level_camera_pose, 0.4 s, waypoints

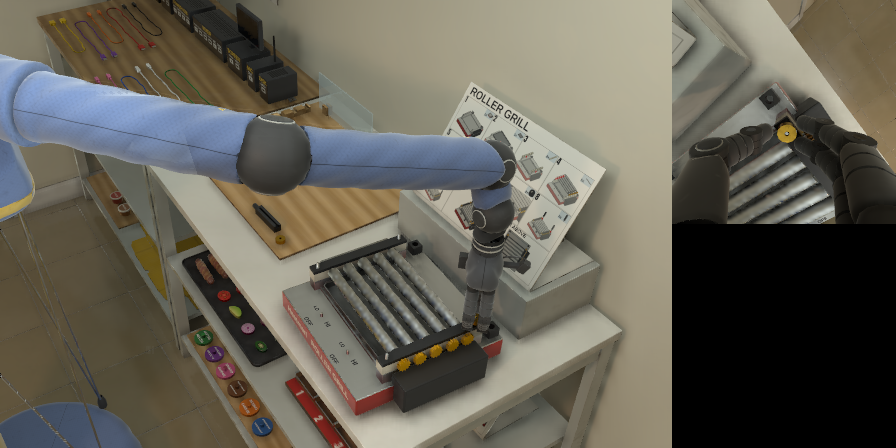R 287 1143 1117, 0 100 0, -22 0 -98, 29, tips 0 -26 177, 15 25 178, -15 25 178. Base. Camera 2160, 0 63 78, 100 0 0
R572786529500600500478500402029t500500500i500500500m500500500 B500500500

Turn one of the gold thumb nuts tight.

R572787529500600500482500402028
